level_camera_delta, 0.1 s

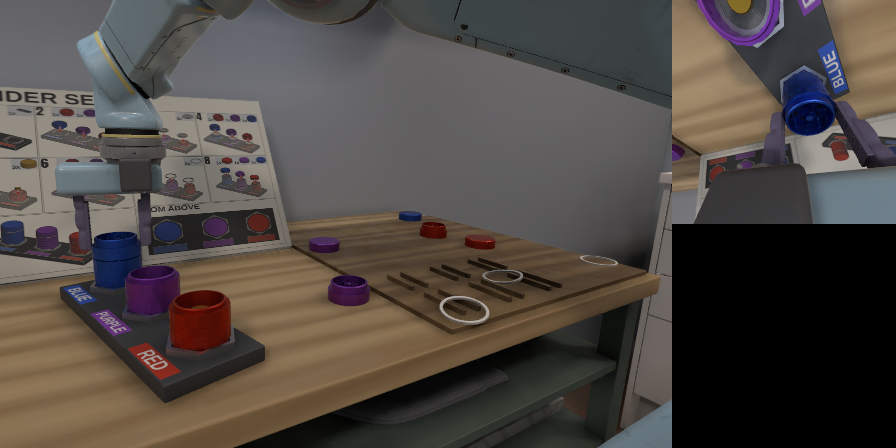R -234 131 511, -1 100 0, -91 0 -42, 50. Base. Camera 206, 1 21 98, 100 -2 0

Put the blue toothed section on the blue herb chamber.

R500504499499500499491 B500500500
